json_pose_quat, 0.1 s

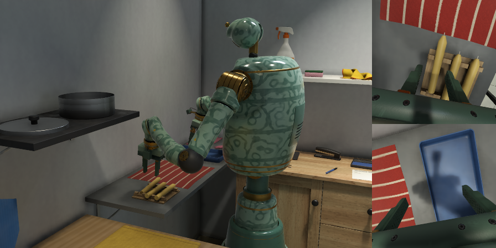R 425 -255 110, 26 -2 -96, 0 -100 2, 110. L 404 240 86, 13 -12 -98, -99 -2 -13, 47. Base. Camera -454 1641 652, 43 -88 -21, -90 -44 0
{"right": {"position": [0.425, -0.255, 0.110], "rotation": [0.010, 0.991, 0.002, 0.133], "gripper": 0.110}, "left": {"position": [0.404, 0.240, 0.086], "rotation": [0.002, -0.708, 0.700, -0.089], "gripper": 0.047}, "base": [0.000, 0.000, 0.000]}

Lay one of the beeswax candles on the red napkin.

{"right": {"position": [0.425, -0.254, 0.110]}, "left": {"position": [0.404, 0.241, 0.080], "rotation": [-0.001, -0.709, 0.701, -0.080], "gripper": 0.044}}
